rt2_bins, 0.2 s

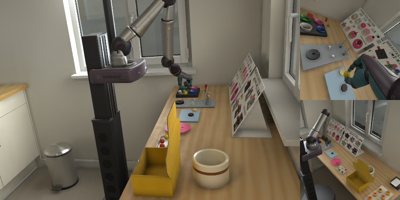R 356 221 158, 0 0 -100, 75 66 0, 7, tips 15 31 125, 15 62 126, 7 44 68, -10 41 61, -21 40 55. Base. Camera 692 -1523 719, -30 90 -32, 96 28 -10

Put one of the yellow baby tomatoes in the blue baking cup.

0 126 166 124 127 129 144 255 128 128 128 128 128 128 128 128 128 128 128 128 128 128 128 128 128 128
